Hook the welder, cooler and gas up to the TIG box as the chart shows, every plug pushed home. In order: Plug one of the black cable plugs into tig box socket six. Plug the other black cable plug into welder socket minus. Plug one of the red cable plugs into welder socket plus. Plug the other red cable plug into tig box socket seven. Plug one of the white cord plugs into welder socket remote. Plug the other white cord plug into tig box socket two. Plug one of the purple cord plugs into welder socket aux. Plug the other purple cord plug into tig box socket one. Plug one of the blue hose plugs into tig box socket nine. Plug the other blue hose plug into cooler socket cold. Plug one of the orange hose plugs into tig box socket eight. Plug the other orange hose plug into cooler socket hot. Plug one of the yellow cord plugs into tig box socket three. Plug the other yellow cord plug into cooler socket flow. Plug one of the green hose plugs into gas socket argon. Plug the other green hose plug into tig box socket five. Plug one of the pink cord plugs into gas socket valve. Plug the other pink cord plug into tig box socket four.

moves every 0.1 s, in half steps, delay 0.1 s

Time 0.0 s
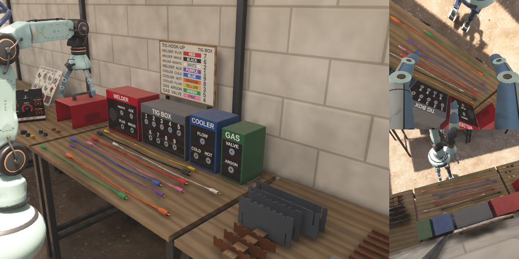C519 R383588618500600500425500567142t500418647i571541647m429541647e341537542

hold
B503502499
B511508497
B522516495
B533523493
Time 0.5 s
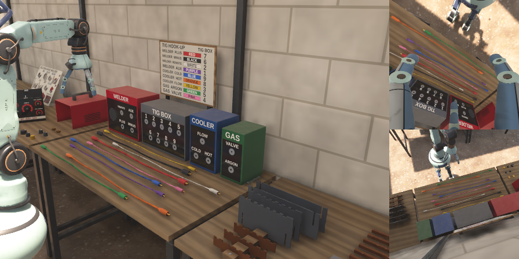C519 R383587620500600501426500567142t500418647i571541647m429541647e341537545

B540528491
B543530490
B543530490
B539528490
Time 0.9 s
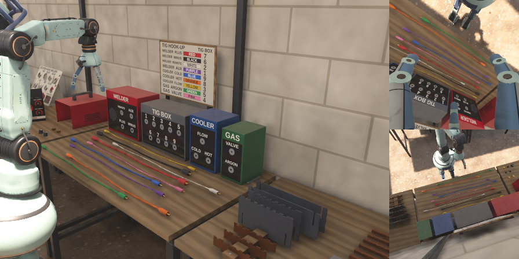C519 R388588642500600500428500569142t500418647i571541647m429541647e343537565

B534524492
B525517494
B514510497
hold
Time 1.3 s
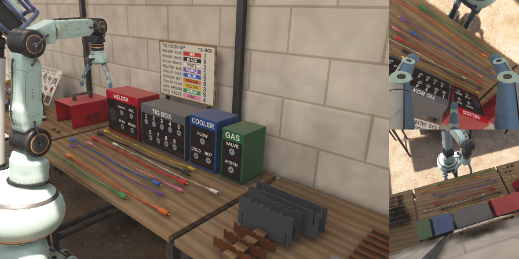C519 R392588658500600500429500571142t500418647i571541647m429541647e346537583

hold
hold
hold
hold
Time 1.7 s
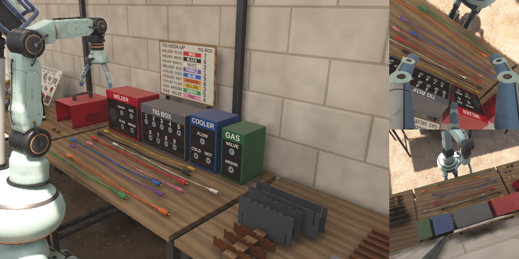C519 R392588657500600500429500571142t500418647i571541647m429541647e346537584

hold
hold
hold
hold
R500496500
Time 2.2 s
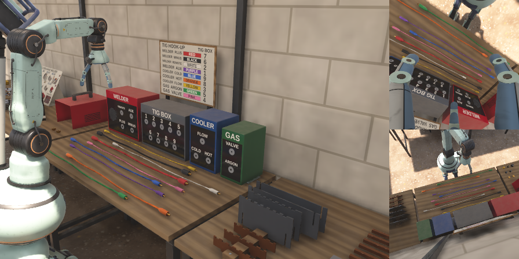C519 R392588657500600500429500571142t500418647i571541647m429541647e346537584

R500484500e500484500
R500470500e500468500
R502464501e498458499
R502474501e498466499
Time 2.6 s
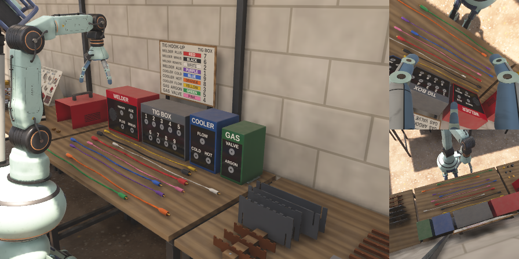C519 R392583657500600500429500571142t500418647i571541647m429541647e346534584

Re500480500
hold
hold
hold
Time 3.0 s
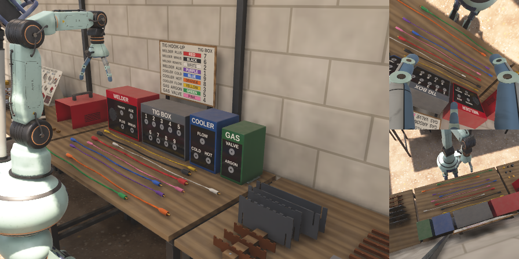C519 R392581657500600500429500571142t500418647i571541647m429541647e346529584

hold
hold
E495491
E488477
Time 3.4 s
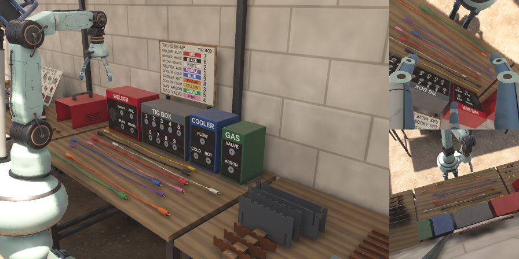C519 R392580657500600500429500571142t500418647i571541647m429541647e346529584

E484468
E487473
hold
hold
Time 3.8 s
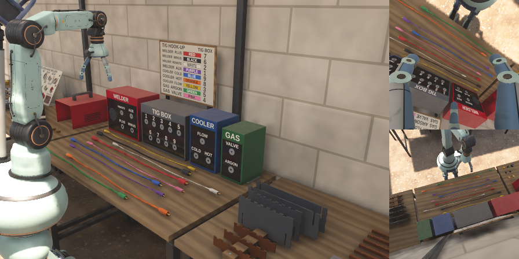C519 R392580657500600500429500571142t500418647i571541647m429541647e346529584

hold
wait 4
R503502500
R509504494498504496500
R518508488496510492500
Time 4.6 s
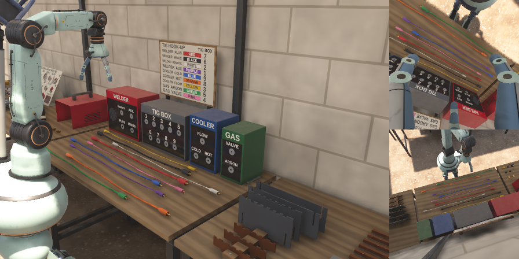C519 R393581657500600500430500571142t500418647i571541647m429541647e346529584

R527512482494512488500
R537516475492516484500
R549520469488522479500
R558520463487526474500
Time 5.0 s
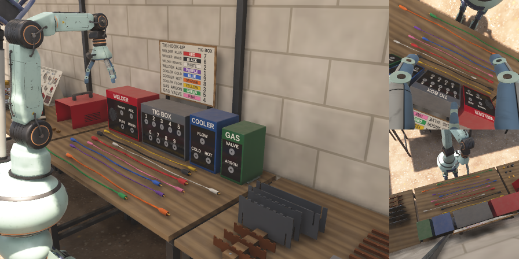C519 R400584652510599494439511578142t500418647i571541647m429541647e345529584

R563520456486526471500
R570518449485528465500
R578514442484530460500
R580510439485528455500
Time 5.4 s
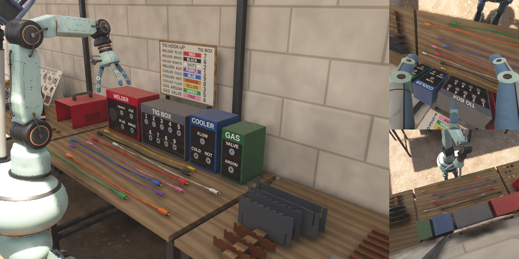C519 R415588641530593479462532587142t500418647i571541647m429541647e345529584

R581504437486526451500
R582496436487522449500
R581490437489518446500
R578484445490512444500
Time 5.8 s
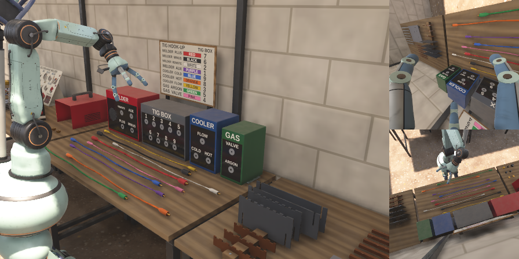C519 R434588627555575462493549587142t500418647i571541647m429541647e345529584

R575480453492506443500
R568480462494498442500
R560480474496490446500
R551484487497482452500
